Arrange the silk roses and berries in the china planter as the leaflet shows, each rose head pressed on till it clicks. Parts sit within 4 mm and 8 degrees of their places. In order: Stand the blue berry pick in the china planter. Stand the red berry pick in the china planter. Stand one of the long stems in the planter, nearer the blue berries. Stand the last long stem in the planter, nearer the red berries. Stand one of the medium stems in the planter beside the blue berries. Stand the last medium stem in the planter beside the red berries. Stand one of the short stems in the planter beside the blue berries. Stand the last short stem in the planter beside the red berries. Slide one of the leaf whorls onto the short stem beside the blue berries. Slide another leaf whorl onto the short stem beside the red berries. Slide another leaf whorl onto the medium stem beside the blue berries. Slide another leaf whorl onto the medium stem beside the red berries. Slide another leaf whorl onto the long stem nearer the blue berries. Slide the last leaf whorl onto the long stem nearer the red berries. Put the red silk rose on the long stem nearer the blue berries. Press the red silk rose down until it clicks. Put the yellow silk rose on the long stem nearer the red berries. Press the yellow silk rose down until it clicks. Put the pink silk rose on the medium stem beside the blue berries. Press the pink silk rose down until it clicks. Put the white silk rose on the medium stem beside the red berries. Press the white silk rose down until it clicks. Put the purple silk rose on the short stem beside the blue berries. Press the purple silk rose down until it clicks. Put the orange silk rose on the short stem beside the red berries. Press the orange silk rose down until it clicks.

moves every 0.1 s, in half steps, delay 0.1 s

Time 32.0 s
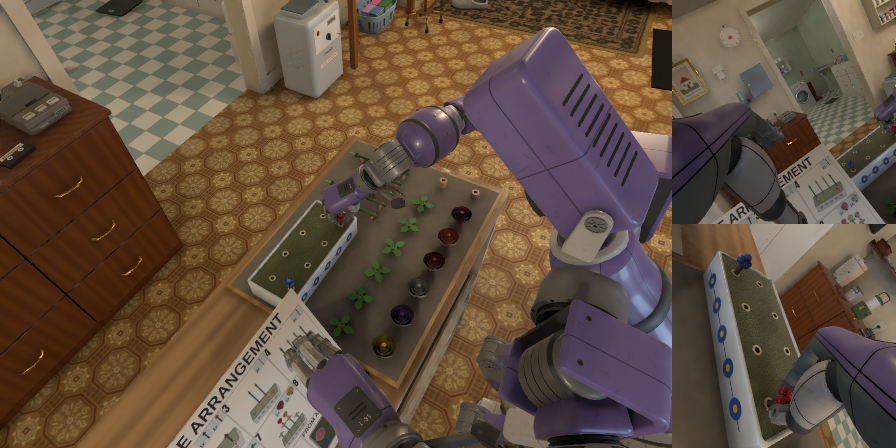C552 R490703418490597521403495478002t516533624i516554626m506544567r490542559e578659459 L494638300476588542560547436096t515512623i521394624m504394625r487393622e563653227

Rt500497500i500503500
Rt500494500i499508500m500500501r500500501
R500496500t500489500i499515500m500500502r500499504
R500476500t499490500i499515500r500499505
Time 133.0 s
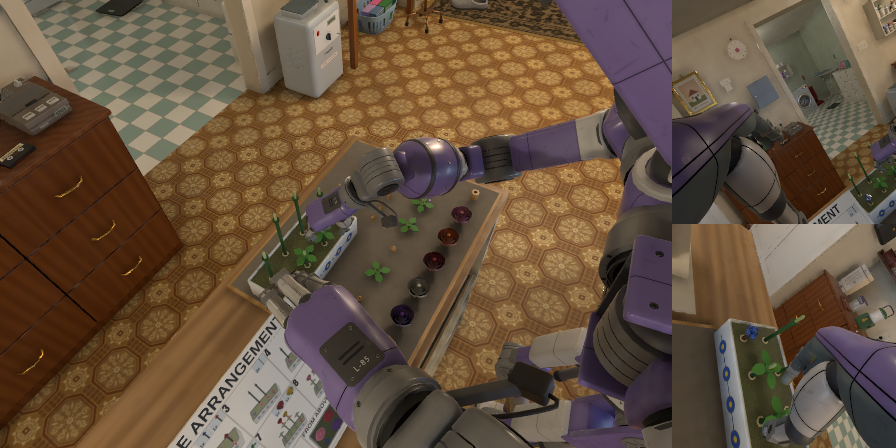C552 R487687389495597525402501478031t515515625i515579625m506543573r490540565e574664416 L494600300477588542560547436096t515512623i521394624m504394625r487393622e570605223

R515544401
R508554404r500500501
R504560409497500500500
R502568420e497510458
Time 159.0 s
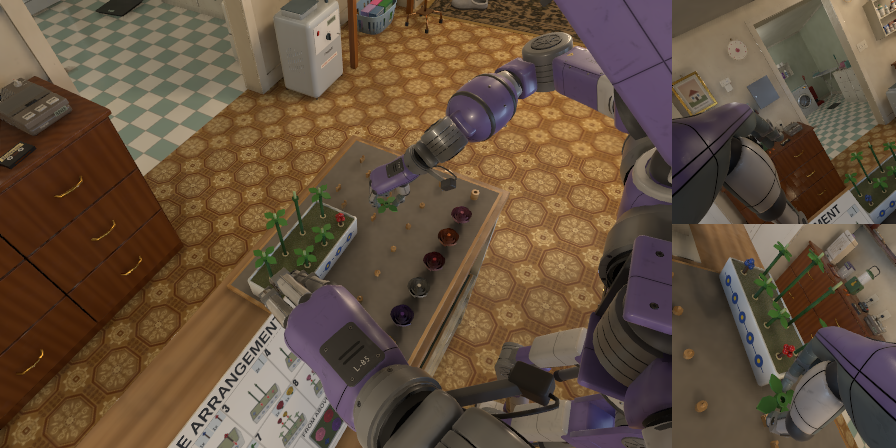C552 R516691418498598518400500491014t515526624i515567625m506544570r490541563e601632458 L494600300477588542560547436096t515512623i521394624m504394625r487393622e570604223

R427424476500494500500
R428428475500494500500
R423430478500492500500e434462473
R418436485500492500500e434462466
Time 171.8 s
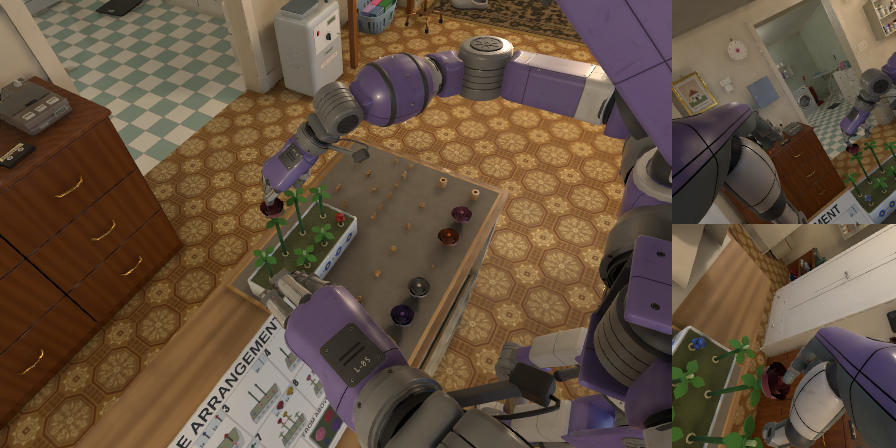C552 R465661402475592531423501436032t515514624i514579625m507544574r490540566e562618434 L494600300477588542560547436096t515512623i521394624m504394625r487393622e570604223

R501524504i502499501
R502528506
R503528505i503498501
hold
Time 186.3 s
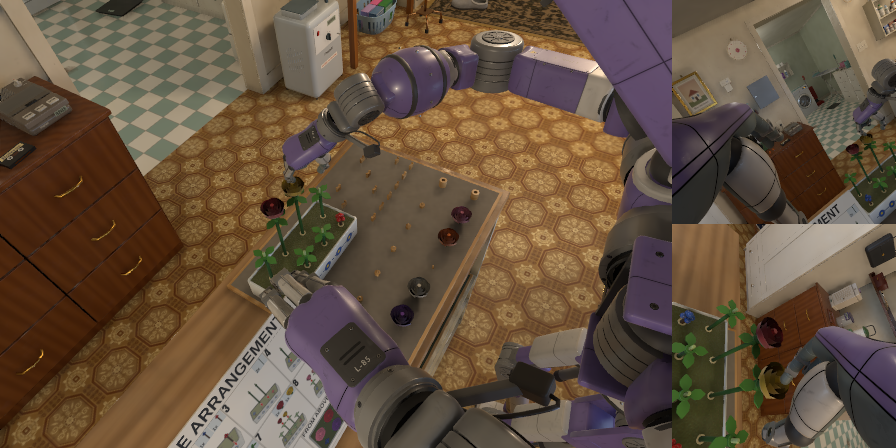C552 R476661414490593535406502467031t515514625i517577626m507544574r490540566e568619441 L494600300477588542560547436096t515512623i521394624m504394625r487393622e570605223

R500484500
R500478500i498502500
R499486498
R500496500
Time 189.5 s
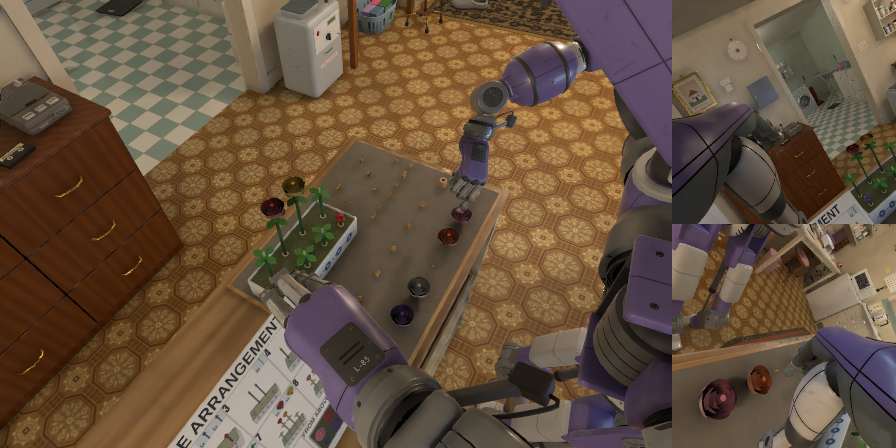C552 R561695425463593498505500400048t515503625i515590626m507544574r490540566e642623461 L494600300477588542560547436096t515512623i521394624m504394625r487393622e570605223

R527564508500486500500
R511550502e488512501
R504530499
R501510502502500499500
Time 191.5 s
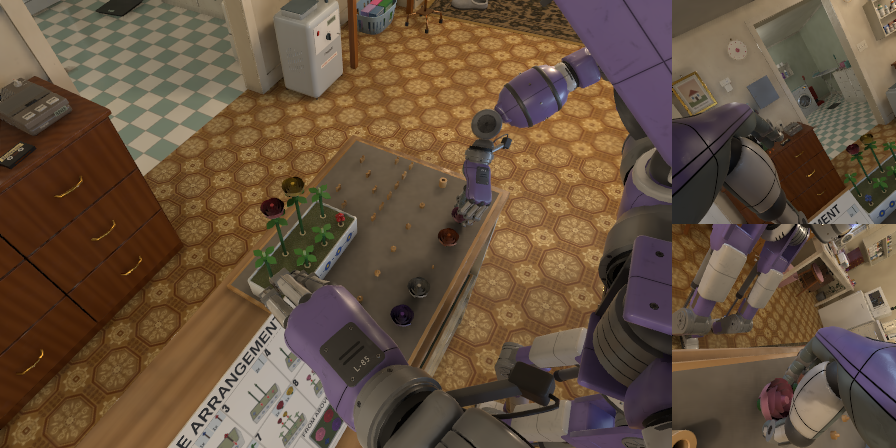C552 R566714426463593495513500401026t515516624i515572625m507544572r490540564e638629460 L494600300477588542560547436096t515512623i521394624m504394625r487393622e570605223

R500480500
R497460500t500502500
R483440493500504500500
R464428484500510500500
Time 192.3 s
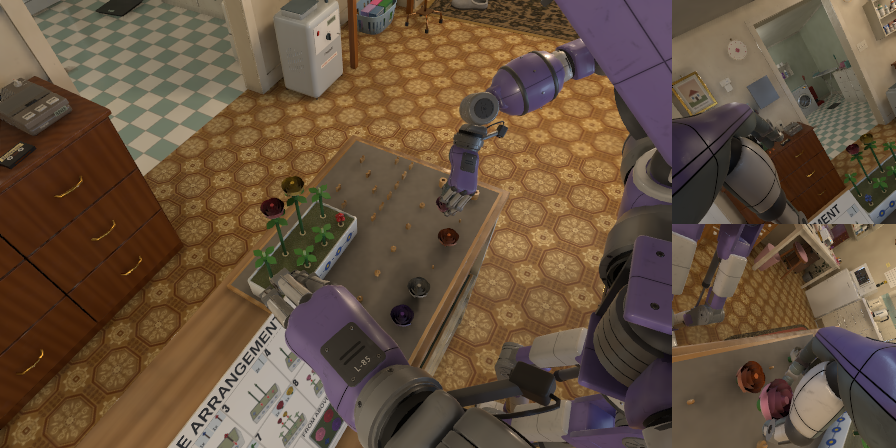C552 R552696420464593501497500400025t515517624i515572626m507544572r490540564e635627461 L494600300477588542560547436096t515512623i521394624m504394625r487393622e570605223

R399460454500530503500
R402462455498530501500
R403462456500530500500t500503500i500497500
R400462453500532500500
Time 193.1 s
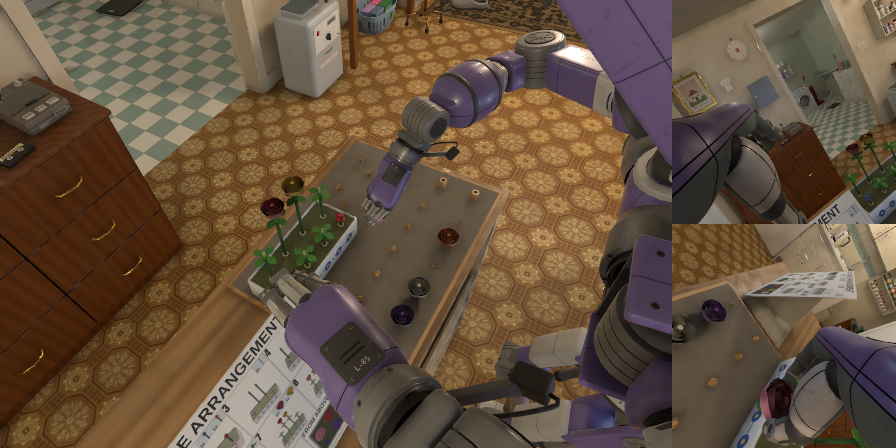C552 R509680401468593517455500411025t515518624i515571626m507544572r490540564e597630457 L494600300477588542560547436096t515512623i521394624m504394625r487393622e570604223

R400462456498532501500e405494449
R396462456498532501500e406488439
R397470458501530502500
R396476461501530502500
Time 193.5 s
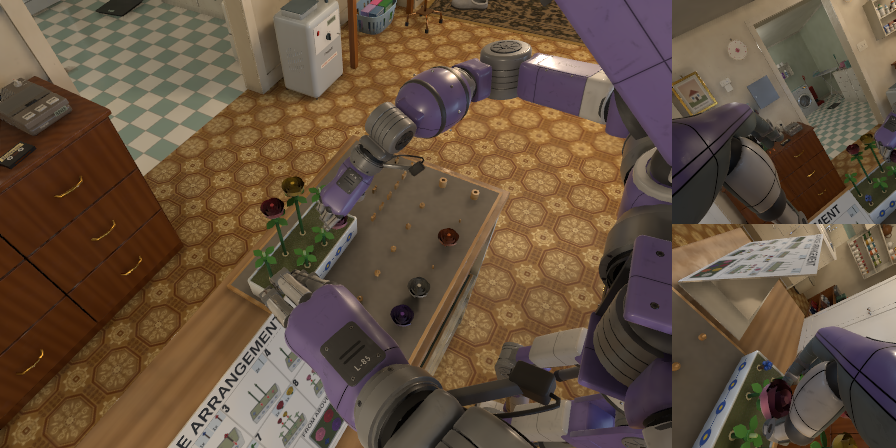C552 R488672392472593523436500423024t515518624i515571626m507544572r490540564e577628447 L494600300477588542560547436096t515512623i521394624m504394625r487393622e570604223

R393478463500532500500
R391482464500532500500
R395486466501530502500
R404492472501526502500
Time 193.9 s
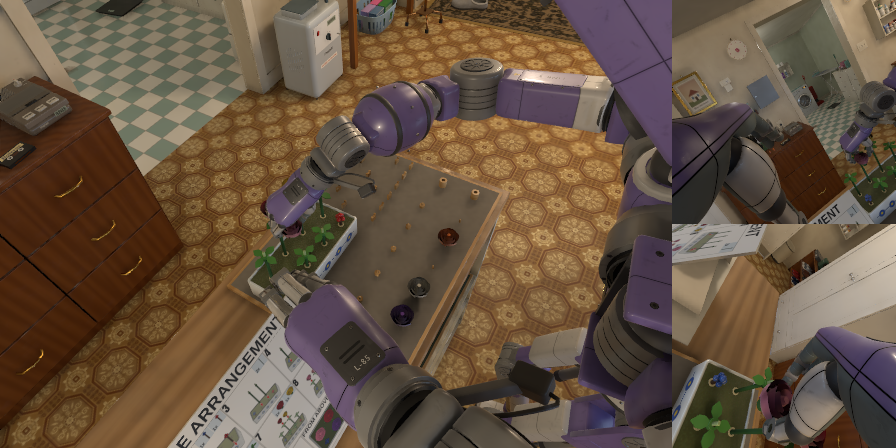C552 R463667383479593529419500441024t515518624i515571626m507544572r490540564e555624423 L494600300477588542560547436096t515512623i521394624m504394625r487393622e570604223

R428506478501520502500e456480411
R456522487501514502500e474484440
R479524498e488496469
R492522503
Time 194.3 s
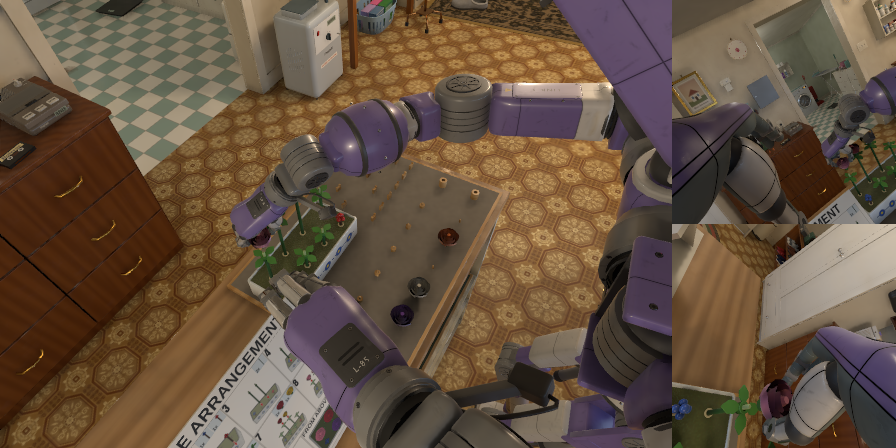C552 R452669380483593531413500450024t515518624i515571626m507544572r490540564e549621410 L494600300477588542560547436096t515512623i521394624m504394625r487393622e570605223

R500516503
R500510500
R500506500
hold
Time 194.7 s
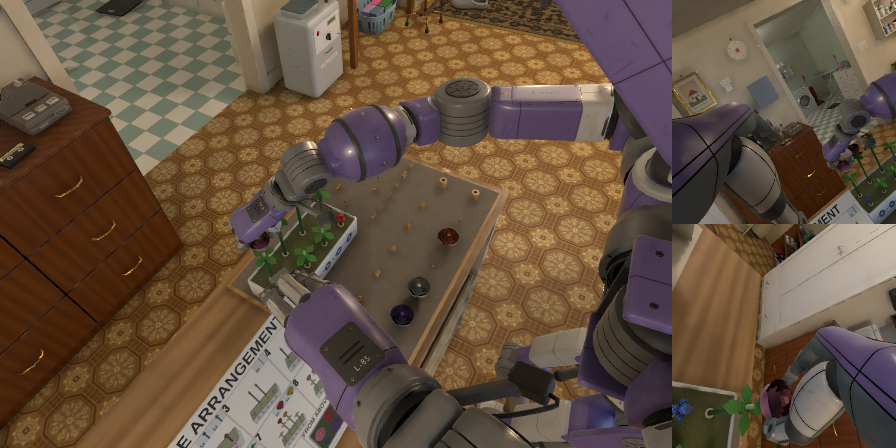C552 R452672380482593532413500450024t515518624i515571626m507544572r490540564e549622408 L494600300477588542560547436096t515512623i521394624m504394625r487393622e570605223

hold
hold
R501508502497500502500
R501514502496500505500
R501518502
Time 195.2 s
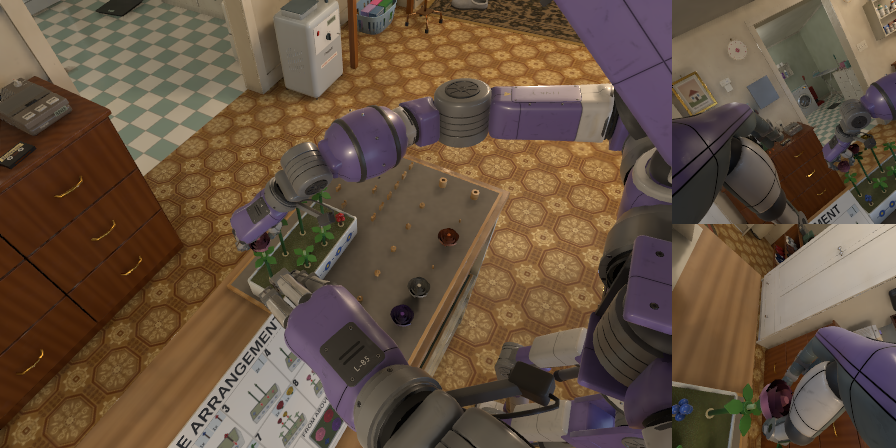C552 R452672380481593531413499450024t515518624i515571626m507544572r490540564e549623409 L494600300477588542560547436096t515512623i521394624m504394625r487393622e570605223

R500516500
R500516500
R500514500
hold
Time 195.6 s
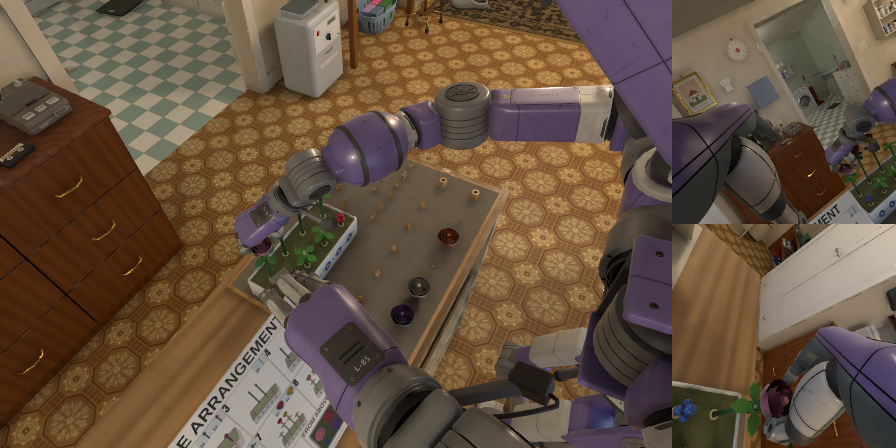C552 R452676380480593530413497450024t515518624i515571626m507544572r490540564e549625409 L494600300477588542560547436096t515512623i521394624m504394625r487393622e570605223

R500504500
Rt499503500i500496499
R500500500
hold
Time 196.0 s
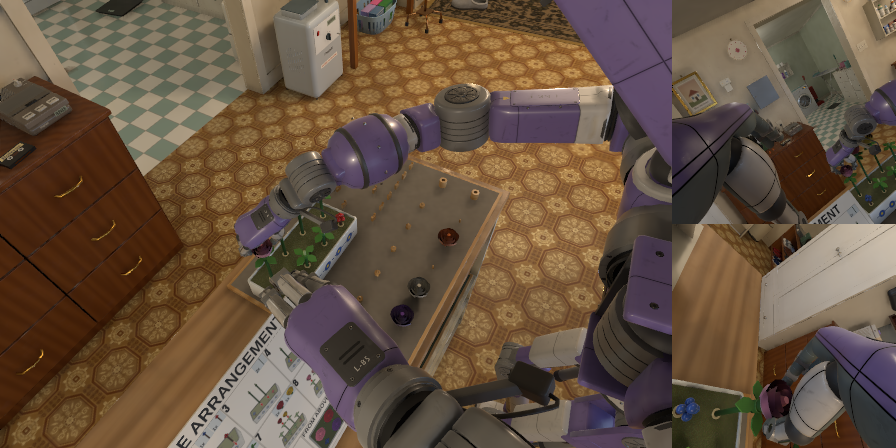C552 R452677380480593530413497450024t515518624i515571626m507544572r490540564e549626409 L494600300477588542560547436096t515512623i521394624m504394625r487393622e570605223

Rt500502500i500499500
R500498500t501500500i500501500
Rt501499500i500502500
Rt500498500i500502500
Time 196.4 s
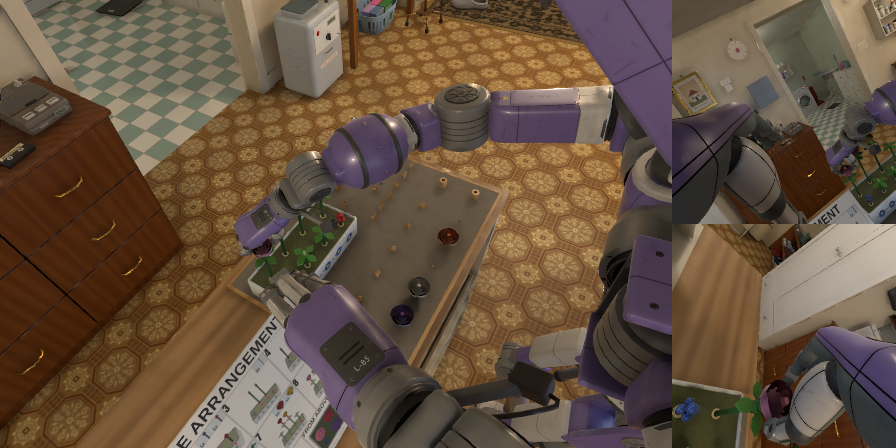C552 R452677380480593530413497450024t515518625i515571626m507544572r490540564e549625409 L494600300477588542560547436096t515512623i521394624m504394625r487393622e570605223

Rt500497500i500503500
Rt500497500i500503500
R501490502t500495500i500507500m500500501r500500501
R505472504t500498500m500500502r500500502
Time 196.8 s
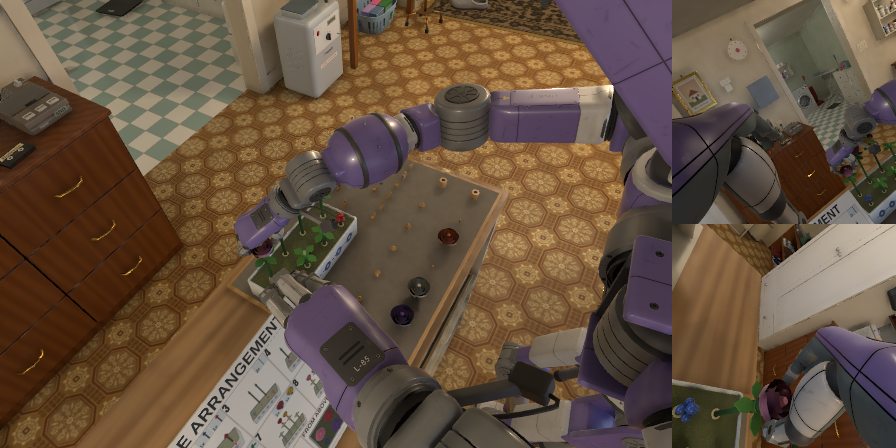C552 R452677380480593530413497450028t515515625i515574626m507544572r490540564e549625409 L494600300477588542560547436096t515512623i521394624m504394625r487393622e570605223

R517464510t500501500i500504500
R536472516i500501500
R541490520
R528508515
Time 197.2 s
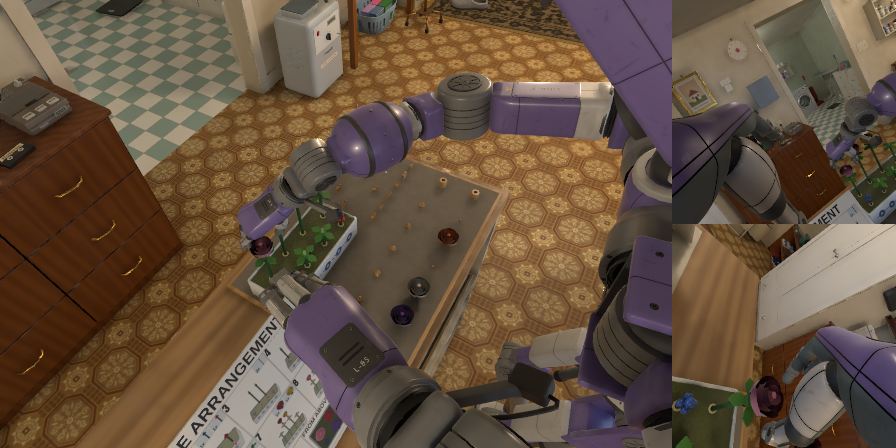C552 R457671383480593530413497450032t515515625i515579626m507544574r490540565e553623419 L494600300477588542560547436096t515512623i521394624m504394625r487393622e570605223

R512518506499500498500
R504518502m500500501
R502514503
R505518504i501499500e502502503
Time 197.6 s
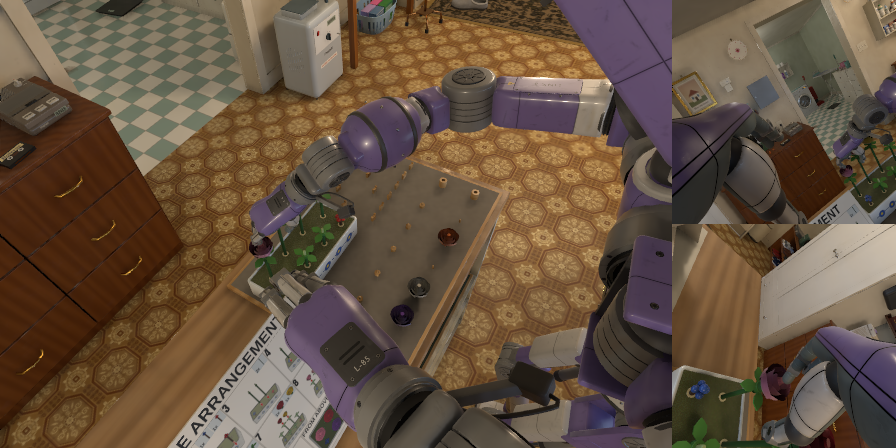C552 R459673384479593530413497450031t515515625i514579626m507544574r490540566e554624420 L494600300477588542560547436096t515512623i521394624m504394625r487393622e570605223

R503524505
R503528505
R503528505i503496500
hold
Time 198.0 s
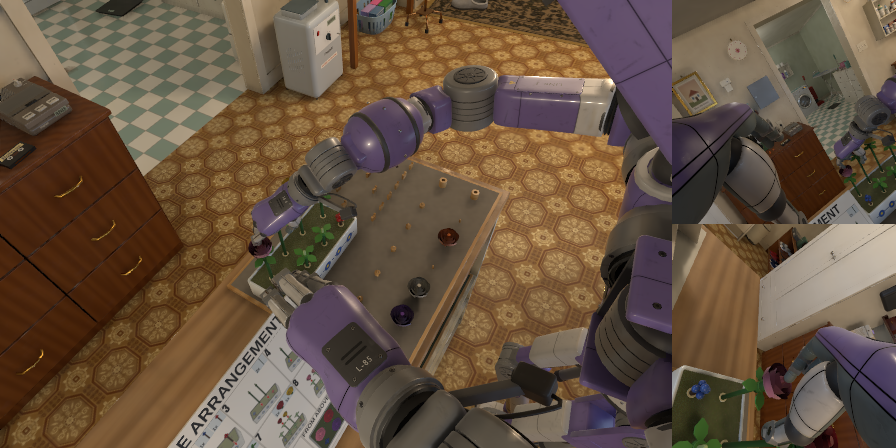C552 R460673384478593529413495450033t515515625i513583625m507544574r490540566e555625421 L494600300476588542560547436096t515512623i521394624m504394625r487393622e570604223

R502520503i504492501
R500514503i505491501
R500506503i505490501
R498504501i505490500
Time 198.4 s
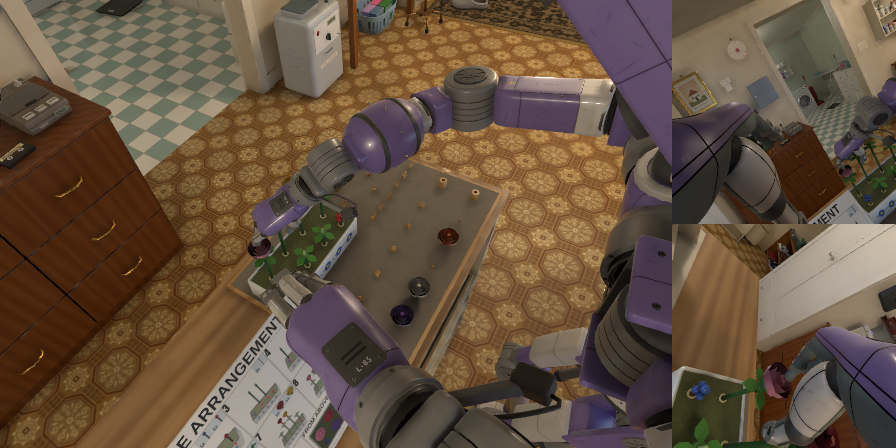C552 R460673384477593529413494450032t515515625i514581625m507544574r490540566e554625421 L494600300477588542560547436096t515512623i521394624m504394625r487393622e570605223

R500502500i503492500
R500500500
R500498500i501496500
R500496500i500499500
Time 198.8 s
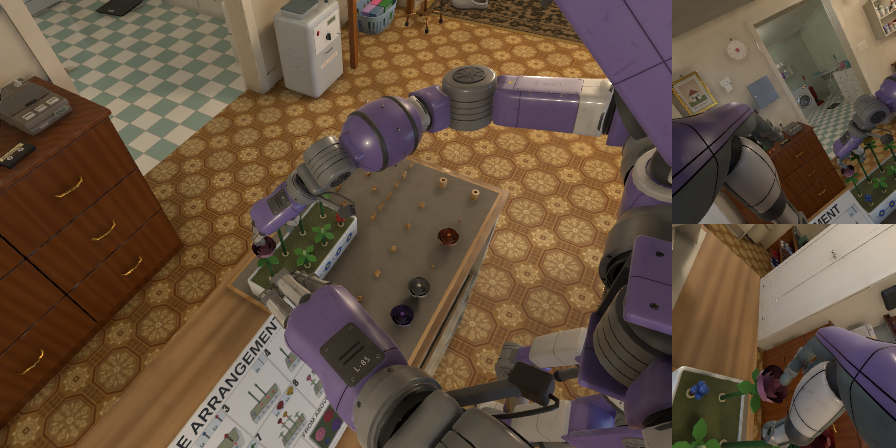C552 R460672384479593529413496451029t515515625i517574626m507544574r490540566e554624421 L494600300477588542560547436096t515512623i521394624m504394625r487393622e570605223

R500488500i500501500
R499480498i498504500
R499480498i498505500
Ri498505500
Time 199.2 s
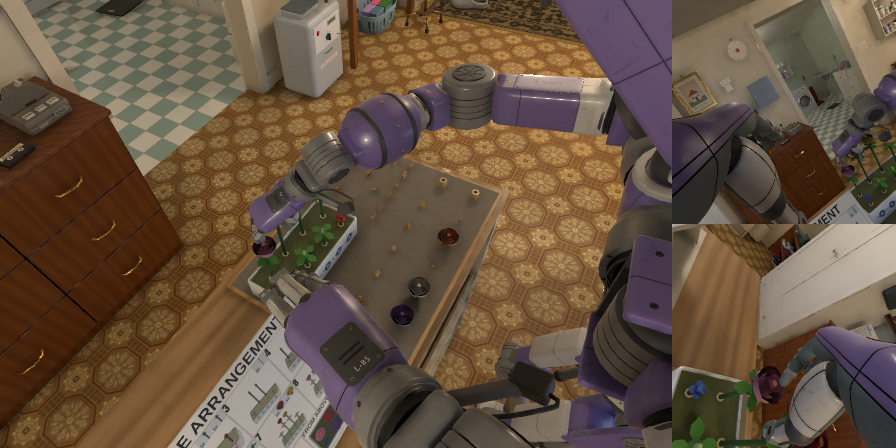C552 R459669384480593530413497450029t515515625i517575626m507544574r490540566e554622420 L494600300477588542560547436096t515512623i521394624m504394625r487393622e570605223

hold
hold
hold
R508514501
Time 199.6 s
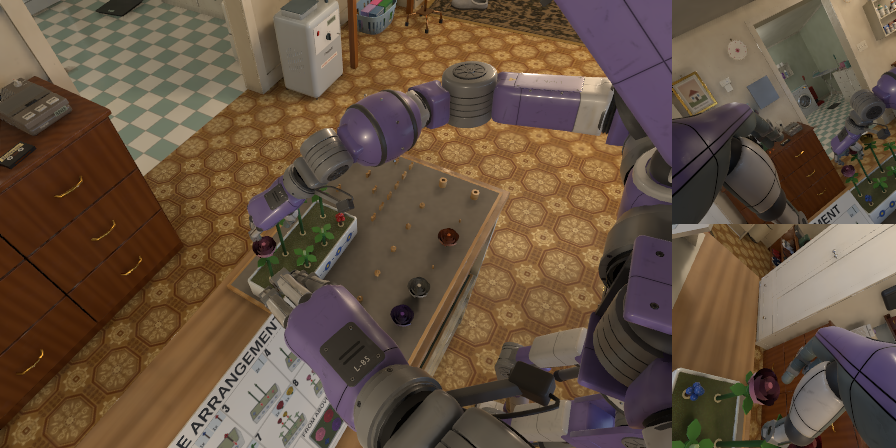C552 R459669384480593530413497450031t515515625i515579626m507544574r490540566e554622420 L494600300477588542560547436096t515512623i521394624m504394625r487393622e570605223

R514526502
R510524503
R503516500
R497510500
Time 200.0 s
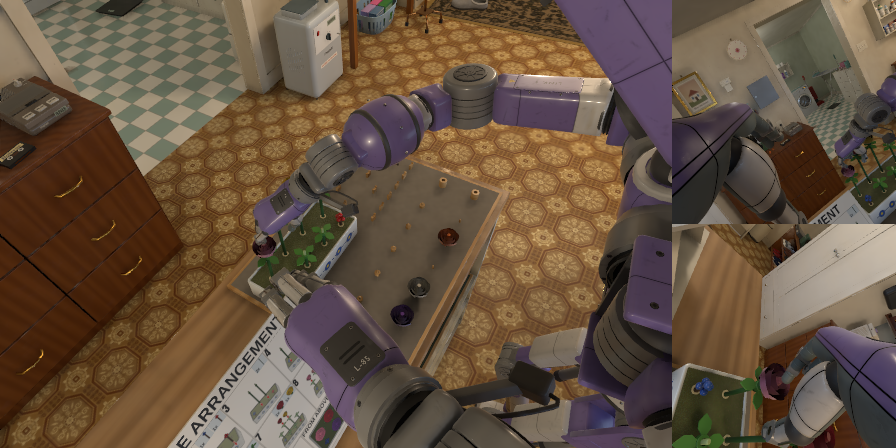C552 R461672385480593530413497450031t515515625i515579626m507544574r490540566e555624422 L494600300477588542560547436096t515512623i521394624m504394625r487393622e570605223

hold
R494504499
R493504497i500499500
R494504499
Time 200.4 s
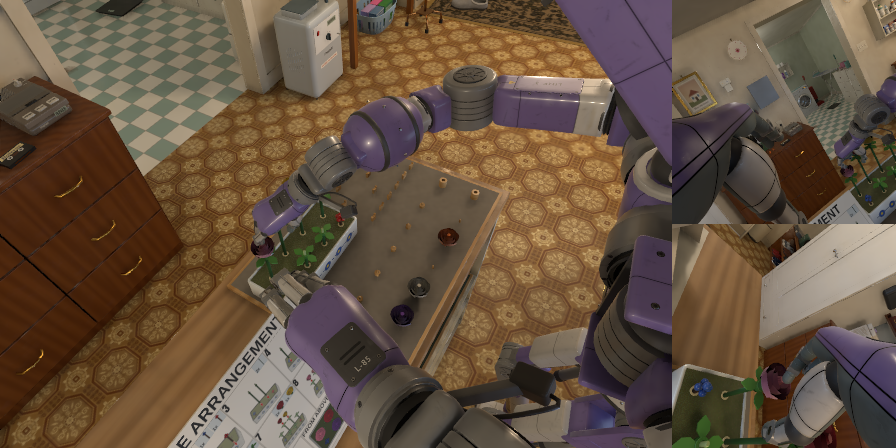C552 R460673384480593530413497451031t515515625i515579625m507544574r490540566e554624421 L494600300477588542560547436096t515512623i521394624m504394625r487393622e570605223

hold
R500500500i501499500
R500496500
R500486500
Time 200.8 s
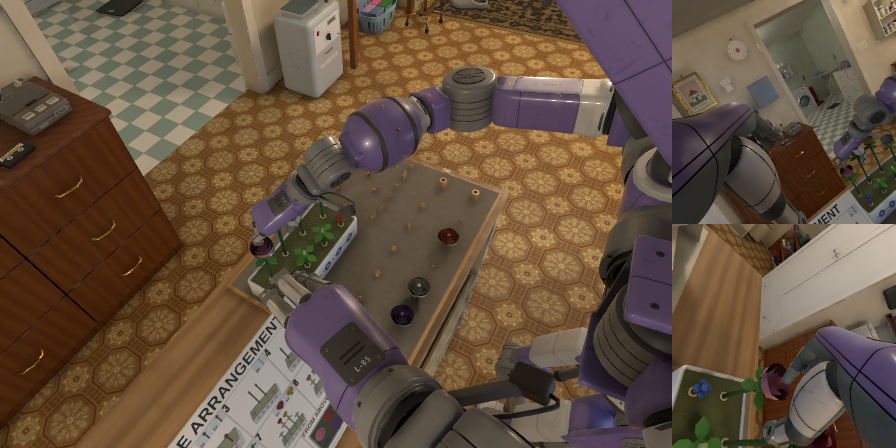C552 R460673384480593530413497451031t515515625i515579625m507544574r490540566e554624421 L494600300477588542560547436096t515512623i521394624m504394625r487393622e570605223

R500476500
R500482500
hold
hold
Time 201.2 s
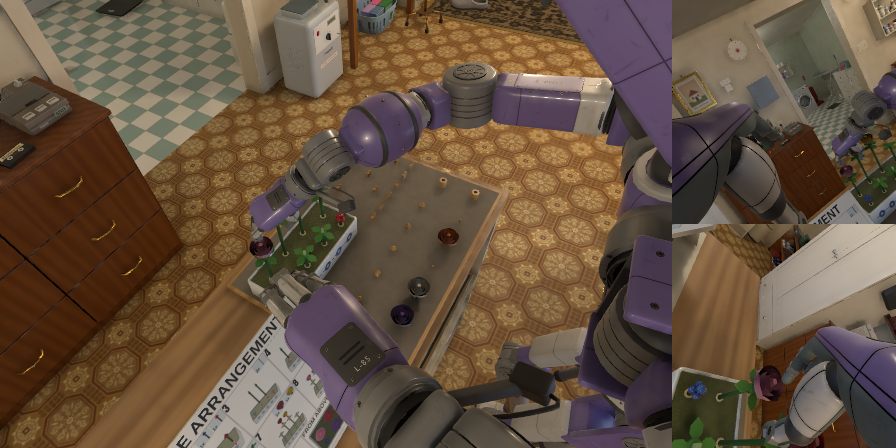C552 R460669384480593530413497450031t515515625i515578625m507544574r490540566e554623421 L494600300477588542560547436096t515512623i521394624m504394625r487393622e570605223

R520488498500492500500t500497500i500503500e511488522
R544478493501484502500t500492500i500508500e522484545
R572482491502476503500t500489500i500511500
R590496488502468503500
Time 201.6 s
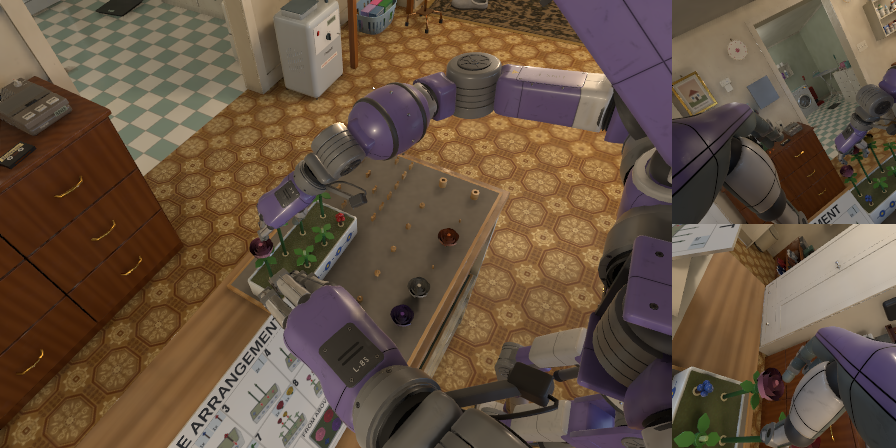C552 R466666383477593529417497444038t515511625i515583625m507544574r490540566e556621425 L494600300477588542560547436096t515512623i521394624m504394625r487393622e570605223

R600506488502464503500
R604518488504462502500
R598528489503462500500e555510554
R588534489503464500500e551510545
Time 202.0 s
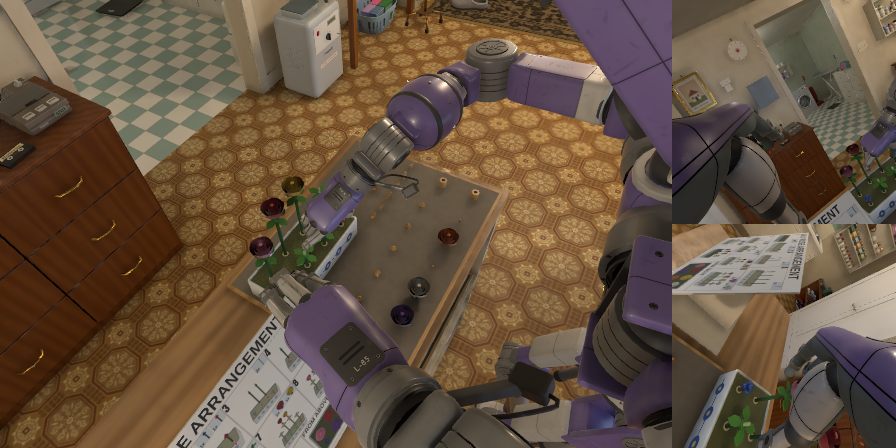C552 R487668380467591524435496424048t515504625i515589625m507544574r490540566e567623440 L494600300477588542560547436096t515512623i521394624m504394625r487393622e570605223

R580542492502464503500e551514537
R581550494502462503500
R581552494502462503500
R584558494503462500500
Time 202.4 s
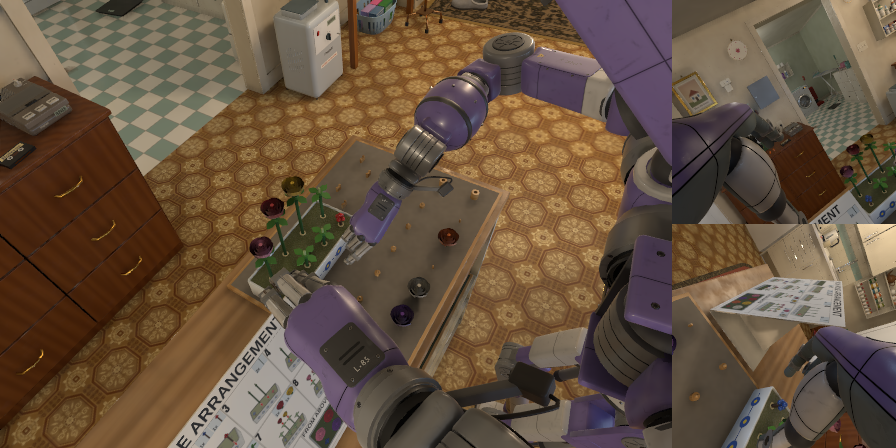C552 R504677379459590516458497409048t515504625i515590625m507544574r490540566e579626448 L494600300477588542560547436096t515512623i521394624m504394625r487393622e570604223

R581558494504462502500
R580558495502462503500
R580560495502464503500
R581562497503464500500
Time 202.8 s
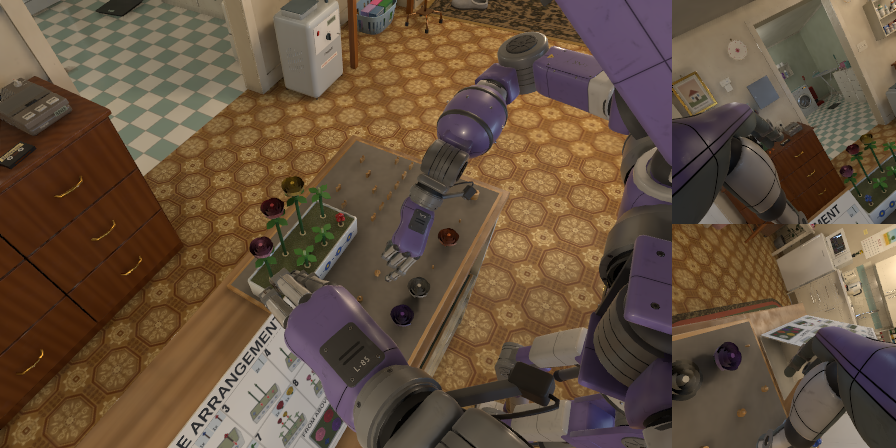C552 R521689377453588506484498401048t515504625i515590625m507544574r490540566e589629454 L494600300477588542560547436096t515512623i521394624m504394625r487393622e570604223

R568562496503468500500
R552564497501474502500
R530562498501486502500
R512552499
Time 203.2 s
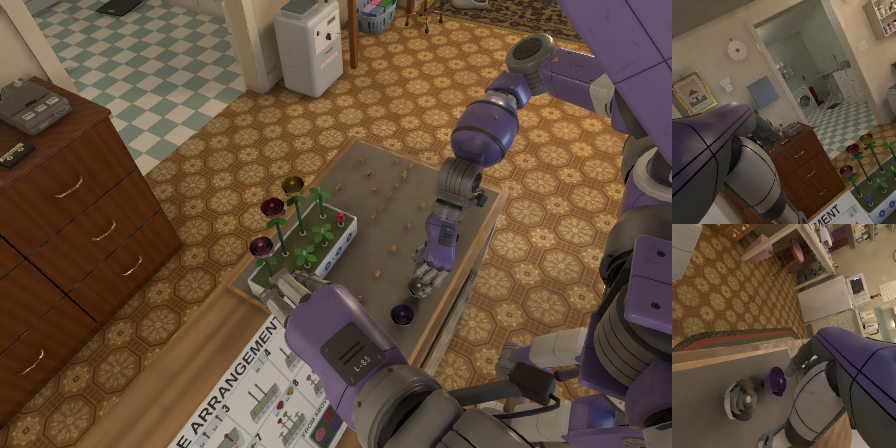C552 R534703376452587497505500400048t515504625i515590625m507544574r490540566e595632456 L494600300477588542560547436096t515512623i521394624m504394625r487393622e570604223

R506534498
hold
R500500500
hold
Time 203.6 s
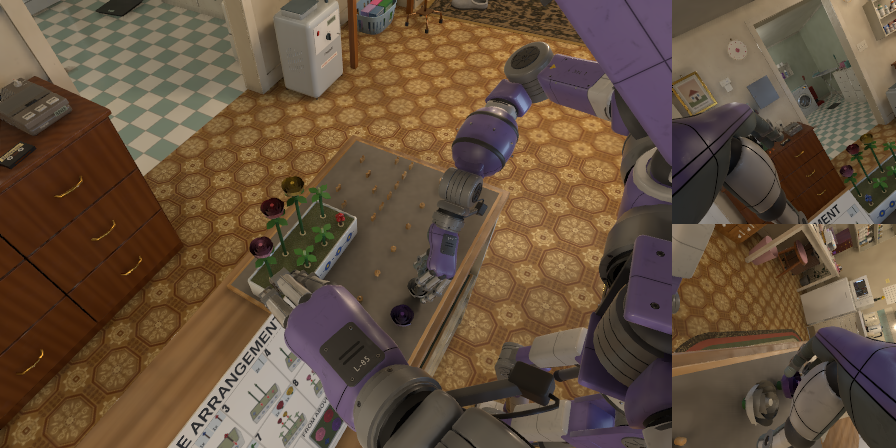C552 R535708376452587497506500400048t515504625i515590625m507544574r490540566e595636455 L494600300477588542560547436096t515512623i521394624m504394625r487393622e570604223

hold
hold
R498514501t500504500i500494500
R497528500t500510500i500488500
R499530498t500510500i500488500
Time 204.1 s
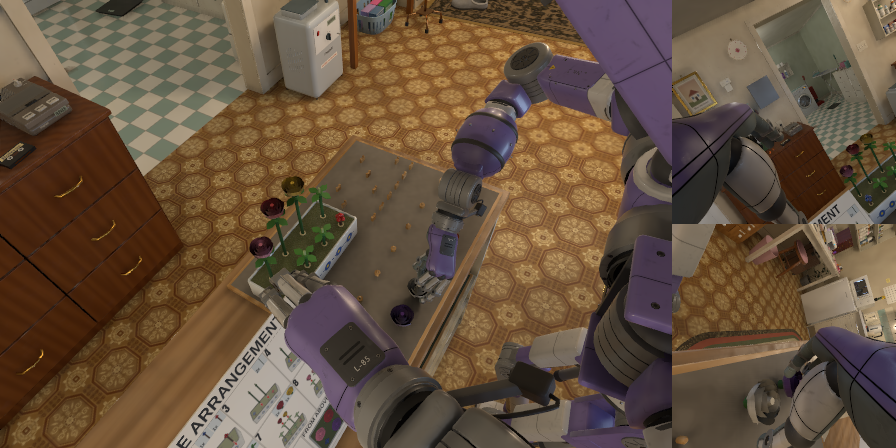C552 R535710376452587497506500400044t515505625i515587625m507544574r490540566e595636455 L494600300477588542560547436096t515512623i521394624m504394625r487393622e570604223

R500522500t500510500i500488500
R501512502t500509500i500489500
Rt500509500i500495500
R500500500t500498500i500499500
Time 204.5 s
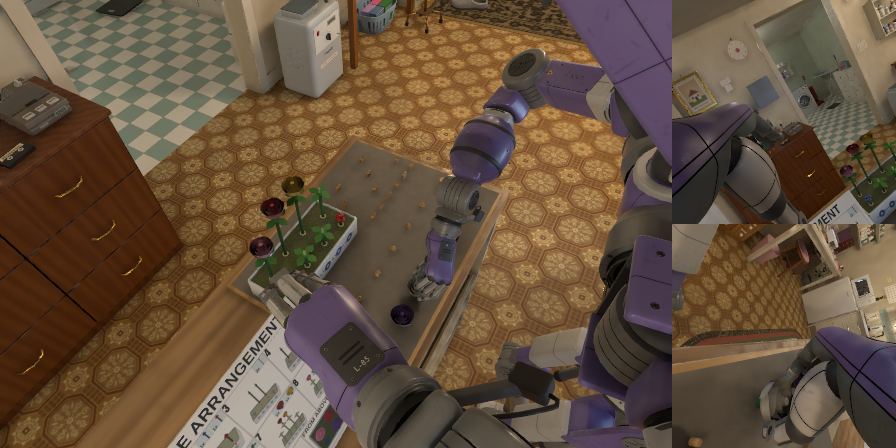C552 R534714376452587497506500400026t515517625i515573626m507544574r490540566e595639453 L494600300477588542560547436096t515512623i521394624m504394625r487393622e570604223

Rt500498499i500498499m500500499
Rm500500498r500500499
Rt500503499i500495499r500500498
Ri500496500m500500498
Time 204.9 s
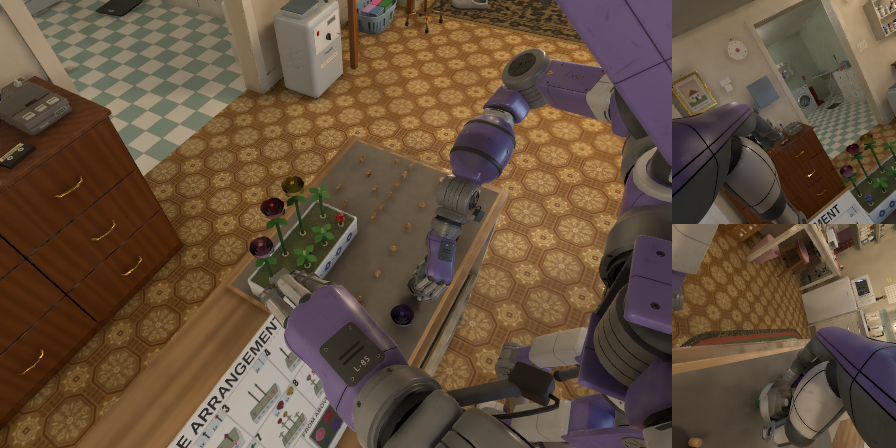C552 R534714376452587497506500400028t515515624i515572625m507544573r490540565e595639453 L494600300477588542560547436096t515512623i521394624m504394625r487393622e570604223

R500498500
R500484500
R498466501e496474508
R493442507e495458513
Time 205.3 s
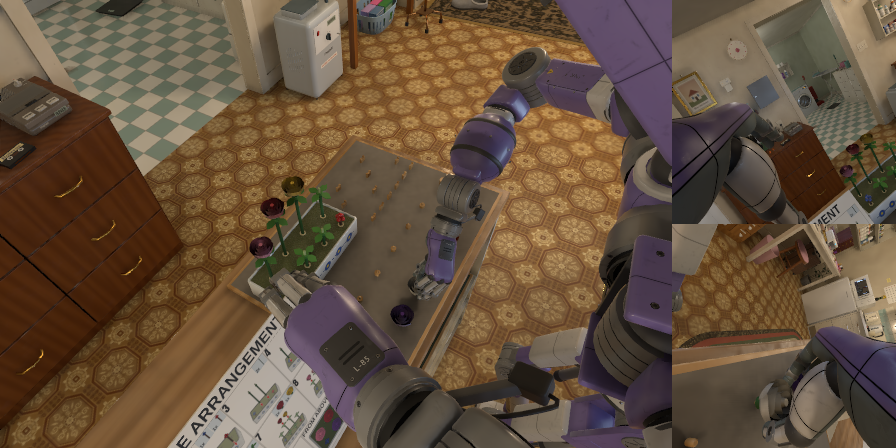C552 R534710376451587497506500400026t515516624i515571625m507544572r490540564e594636454 L494600300477588542560547436096t515512623i521394624m504394625r487393622e570604223

R483428514e496448515
R463426531499502498500e495444513
R448436547499504498500
R437442557500506500500
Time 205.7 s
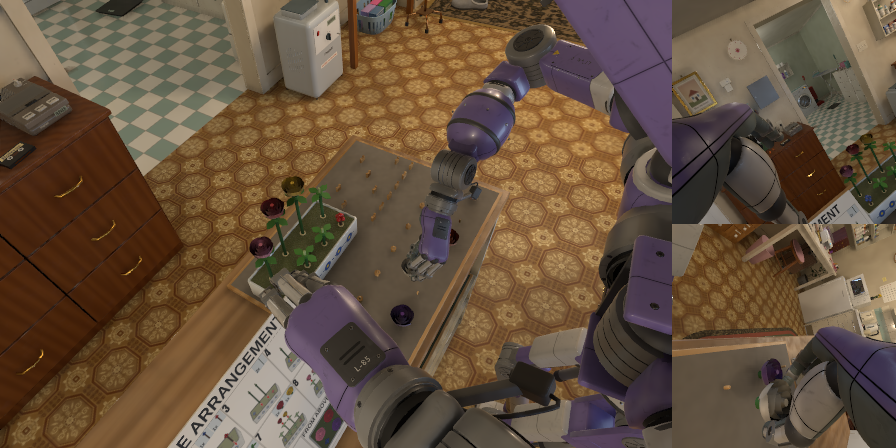C552 R527696382452588498504500400026t515516624i515571625m507544572r490540564e594625457 L494600300477588542560547436096t515512623i521394624m504394625r487393622e570605223

R434444559
R432444560500504500500
R434444559500506500500
R434444559502506499500e485480496
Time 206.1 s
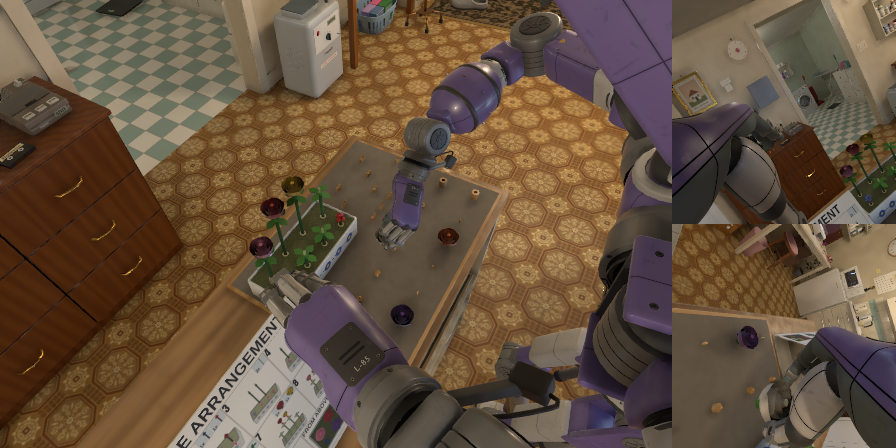C552 R515685393452587499502500400026t515516624i515571625m507544572r490540564e594622458 L494600300477588542560547436096t515512623i521394624m504394625r487393622e570605223

R434446556502506499500e478480493
R431446559500506500500e476484490
R429452563500506500500e471490486
R429458563500506500500e462492481
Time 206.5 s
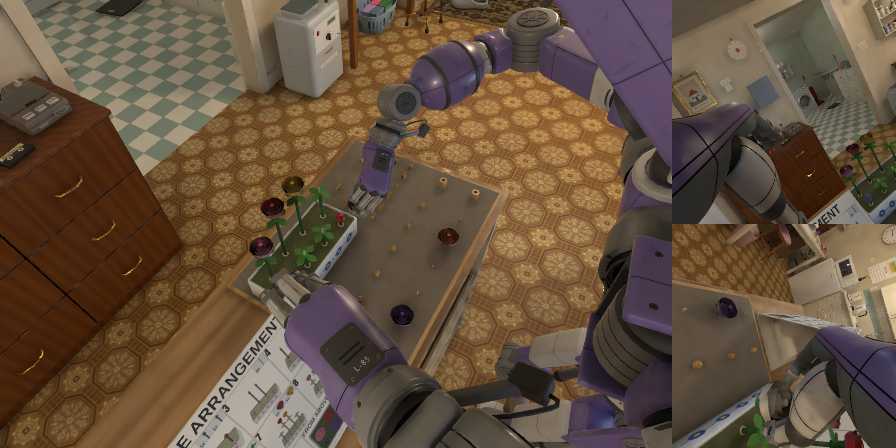C552 R501674406452588501498500400026t515516624i515571625m507544572r490540564e590618456 L494600300476588542560547436096t515512623i521394624m504394625r487393622e570605223

R425466563500506500500e455494475
R430474560e450496471
R435484553502504499500
R451502542
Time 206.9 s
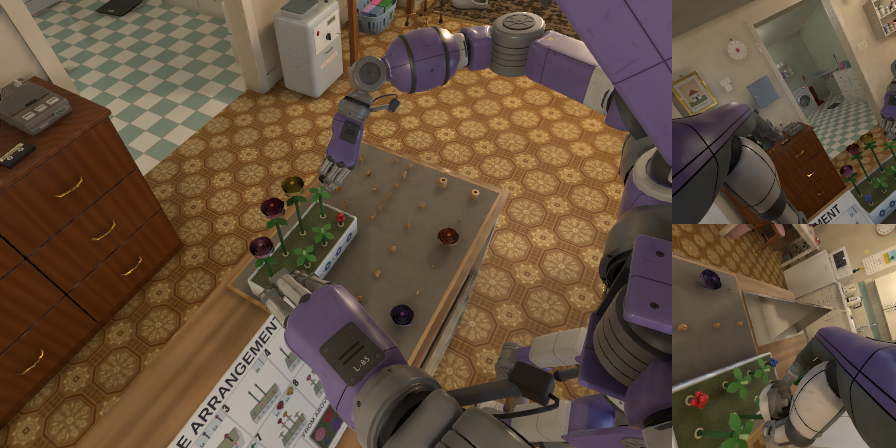C552 R486667419453588502495499400026t515516624i515571625m507544572r490540564e581617451 L494600300477588542560547436096t515512623i521394624m504394625r487393622e570604223

R470518526501504502500
R486524512
R496518505
R500514500
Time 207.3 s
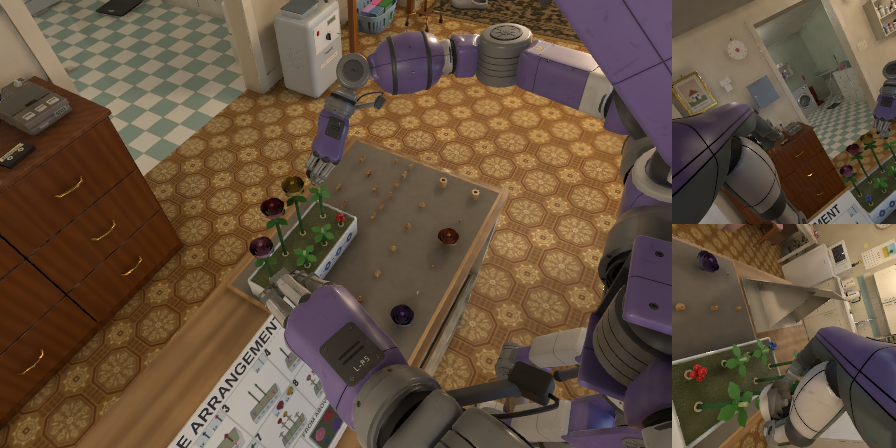C552 R480670423452588503493499400026t515516624i515571625m507544572r490540564e574620446 L494600300477588542560547436096t515512623i521394624m504394625r487393622e570605223

R500508500
R500504500
hold
hold
hold
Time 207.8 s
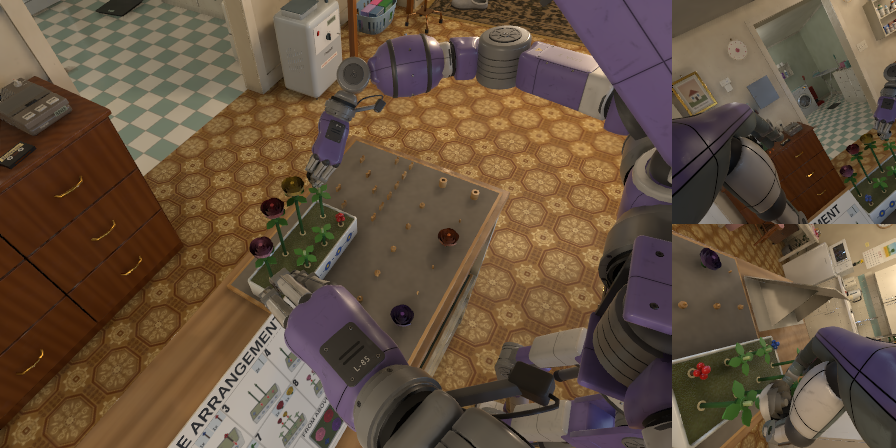C552 R480672424452588503493500400026t515516624i515571625m507544572r490540564e574621446 L494600300477588542560547436096t515512623i521394624m504394625r487393622e570605223

R499508498505500497500
R499514498509500496500
R498516497
R499514498
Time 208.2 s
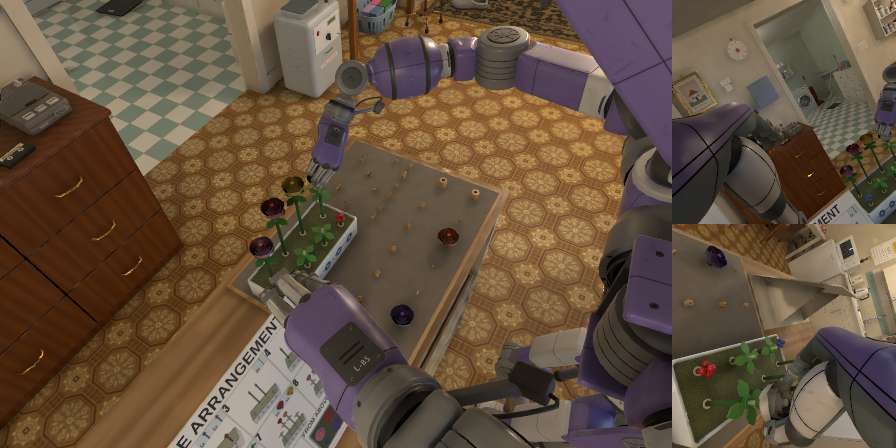C552 R480674423454588507493504400025t515516624i515570625m507544572r490540564e573621445 L494600300477588542560547436096t515512623i521394624m504394625r487393622e570605223

R500514500
R501514502
hold
R500504500
